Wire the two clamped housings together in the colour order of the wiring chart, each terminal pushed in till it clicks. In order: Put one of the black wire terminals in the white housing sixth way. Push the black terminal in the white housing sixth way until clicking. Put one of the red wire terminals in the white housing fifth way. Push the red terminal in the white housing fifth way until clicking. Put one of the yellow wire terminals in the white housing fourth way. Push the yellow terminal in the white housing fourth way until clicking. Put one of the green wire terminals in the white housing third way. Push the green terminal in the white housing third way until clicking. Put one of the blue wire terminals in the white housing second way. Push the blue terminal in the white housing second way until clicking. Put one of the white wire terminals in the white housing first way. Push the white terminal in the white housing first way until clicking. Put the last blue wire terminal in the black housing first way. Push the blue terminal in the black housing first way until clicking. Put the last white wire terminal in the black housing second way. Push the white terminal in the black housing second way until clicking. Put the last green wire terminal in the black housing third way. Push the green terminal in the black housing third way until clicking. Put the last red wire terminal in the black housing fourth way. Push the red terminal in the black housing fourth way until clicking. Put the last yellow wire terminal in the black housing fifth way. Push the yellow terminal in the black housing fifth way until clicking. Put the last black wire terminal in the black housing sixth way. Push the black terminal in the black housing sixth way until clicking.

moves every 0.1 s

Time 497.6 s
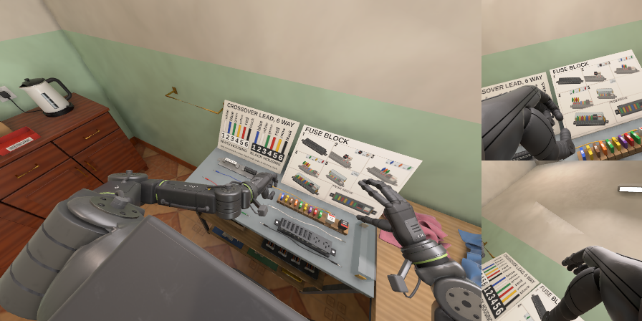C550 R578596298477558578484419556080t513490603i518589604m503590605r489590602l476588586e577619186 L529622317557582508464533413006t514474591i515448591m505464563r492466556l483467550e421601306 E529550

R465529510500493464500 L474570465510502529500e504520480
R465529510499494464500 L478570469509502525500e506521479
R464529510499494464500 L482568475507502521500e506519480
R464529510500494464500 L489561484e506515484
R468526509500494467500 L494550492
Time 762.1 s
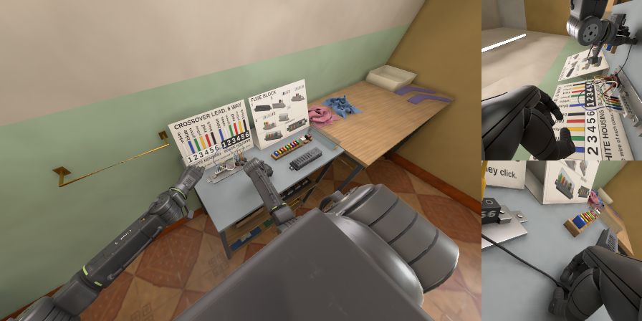C550 R530675371500600500570500571004t515527590i515551591m505537563r492534556l482533550e543626283 L457631343483563576434550444006t515474590i515447592m505463562r492466556l482467549e410605234 E466550

hold
Ri501496500
Rt500503500i500496500
Rt500499499i500499499r500500499
Rt500502498i500497498m500500498r500500498l500500499
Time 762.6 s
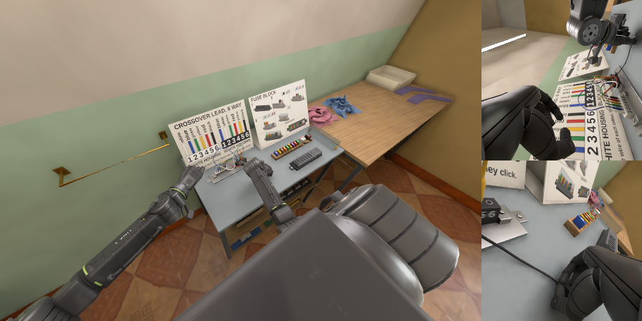C550 R530675371500600500570500571000t515531591i516546591m505537563r492534556l482533550e543626283 L457631343483563576434550444006t515474590i515447592m505463562r492466556l482467549e410605234 E466550

Rm500500497r500500497l500500498
R500498499t501508495i501493496
R500494499t502515491i503486491m500500497r500500498l500500498
R500490499t503520486i504482486m500500497r500500498l500500498
R500487499t503519487r500500498
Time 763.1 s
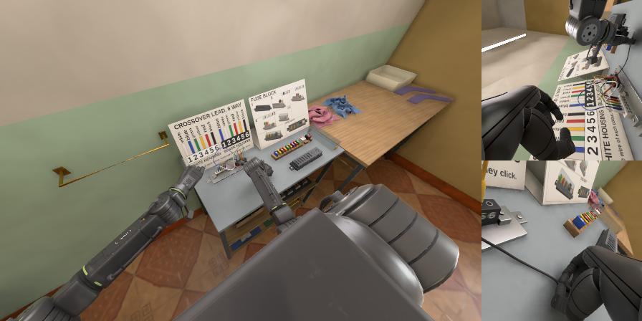C550 R529674370500600500570500571000t515533589i516545590m506537558r492534552l482533547e543626283 L457631343483563576434550444006t515474590i515447592m505463562r492466556l482467549e410605234 E466550

R500484499t504520487i505481485m500500497r500500498l501501498e495500499
R500482499r500500498e487501496
R500479500504499505500m500500497r500500498l500501498e488502490
R501477501510497513500t504521486i505480484r500500498e498504481
R501475502516495521500e511505475
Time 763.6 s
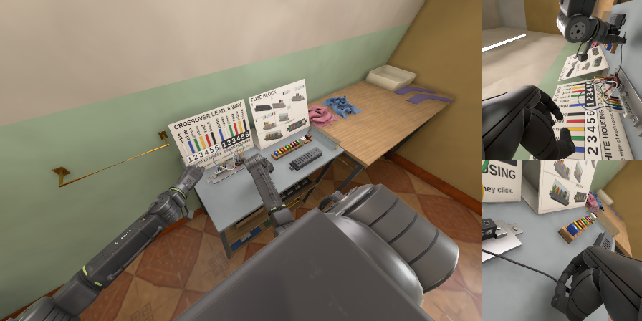C550 R529667371495600503569501572000t515533589i516545591m506537555r492534549l482535544e541626280 L457631343483563576434550444006t515474590i515447592m505463562r492466556l482467549e410605234 E466550

R502474502519493526500t504521485m500501498r500501498l500501498e525504473
R502474503521493528500e529502474
R501475504521493529500i505479482e529501476
R499476506521494529500e526499479
R498477509521495530500t504521484r500501500e524499483
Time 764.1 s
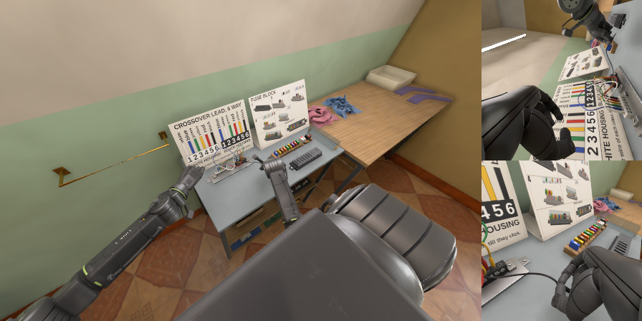C550 R528657373458587526561505579000t515533590i516545592m506538553r492534547l482536542e550627270 L457631343483563576434550444006t515474590i515447592m505463562r492466556l482467549e410605234 E466550

R497480512520496531500e521498488
R495483515519498532500e518498495
R493487519518500533500e515497502
R489492523517501534500e512497510
R484498527515503534500e509496520
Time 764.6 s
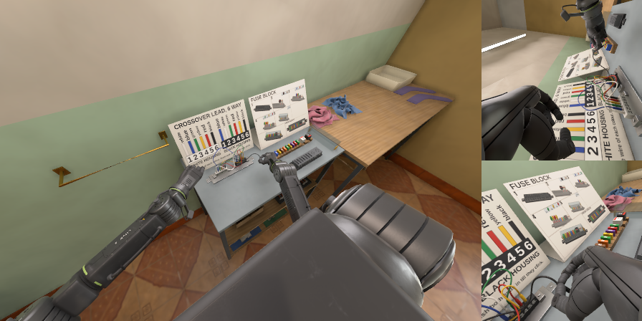C550 R524649381426552543555510583000t514533590i516545592m506538553r492535547l482536542e558626268 L457631343483563576434550444006t515474590i515447592m505463562r492466556l482467549e410605234 E466550

R477504531513504534500e507495531
R473510531512508532500
R471515527512513529500
R473516520511518524500
R476516513510521519500
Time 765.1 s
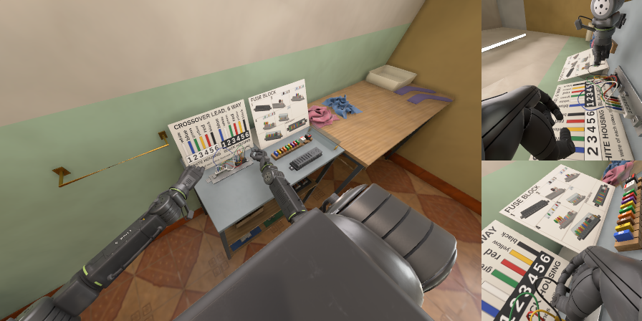C550 R514651392419509557558519579000t514533590i516545592m506538553r492535547l482536542e555625279 L457631343483563576434550444006t515474590i515447592m505463562r492466556l482467549e410605234 E466550

R478514507509521515500
R481511503507518511500
R486508501505514507500
R492504500
R496502500501504502500
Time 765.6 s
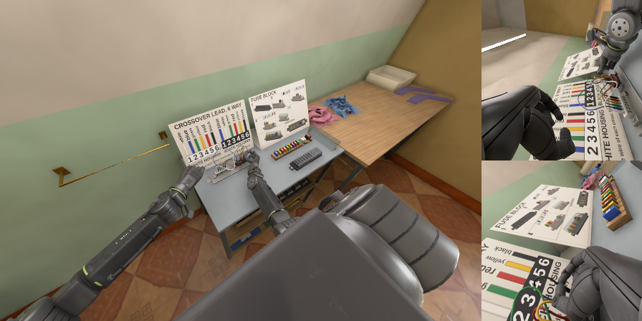C550 R508655395434492574572522566000t514533590i516545592m506538553r492535547l482536542e540625283 L457631343483563576434550444006t515474590i515447592m505463562r492466556l482467549e410605234 E466550

hold
hold
R500499499
hold
R498499498
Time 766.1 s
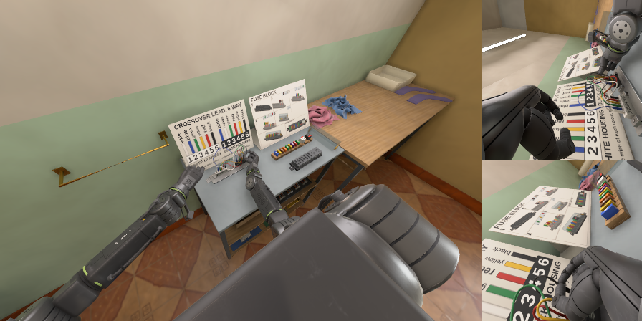C550 R507656395435491575572523565000t514533590i516545592m506538553r492535547l482536542e539625283 L457631343483563576434550444006t515474590i515447592m505463562r492466556l482467549e410605234 E466550

R496500498
R495500498
R497501498
R498502498
R500503498
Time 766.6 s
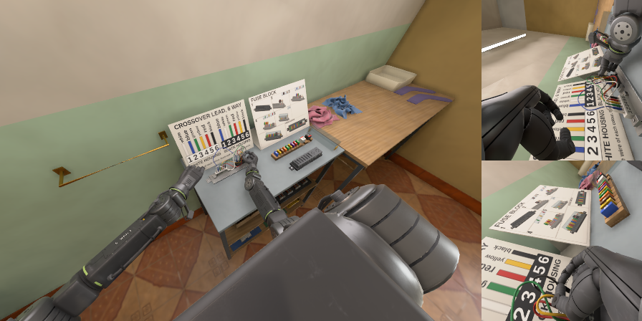C550 R506656395435491575572523565000t514533590i516545592m506538553r492535547l482536542e538625283 L457631343483563576434550444006t515474590i515447592m505463562r492466556l482467549e410605234 E466550

R500504499
R500504499
R500504499
R500504499
hold
